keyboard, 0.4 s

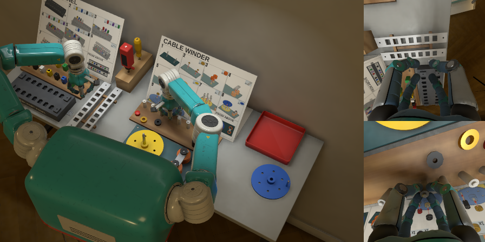R -34 1625 1168, 0 100 -1, 0 1 100, 14, tips 0 -13 123, 13 0 123, 0 14 123, -13 0 123. L -372 1490 1178, 0 100 -1, 18 -1 -98, 28, tips 0 21 123, 21 0 123, 0 -21 123, -21 0 123. Base. Camera 1675, 1 82 57, 100 -1 0

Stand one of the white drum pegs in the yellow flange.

R> a16 r31 s14 e5 x14 thumb 0 5 -3 index -5 0 -3 middle 0 -5 -4 ring 6 0 -3
